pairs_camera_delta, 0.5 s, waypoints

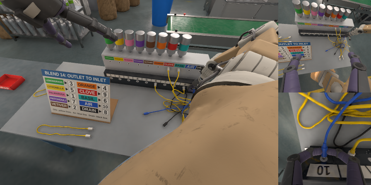R 396 -5 830, 2 47 88, -99 -13 9, 9, tips 0 -13 130, 0 12 131. L -134 -135 296, 33 12 94, 94 3 -33, 126, tips 0 75 146, 0 -74 147. Base. Head -45 52. Camera 706, 0 -61 -79

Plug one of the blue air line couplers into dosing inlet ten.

R: position x=+2 y=-11 z=+7 rotation rx=-0.2 ry=+0.0 rz=+0.1 grip=-9 thumb thumb_x=+0 thumb_y=+14 thumb_z=-9 index index_x=+0 index_y=-22 index_z=-15 | L: position x=+0 y=+0 z=+0 rotation rx=-0.1 ry=+0.1 rz=-0.1 | base forward=+0 left=+0 turn_left=+0.0
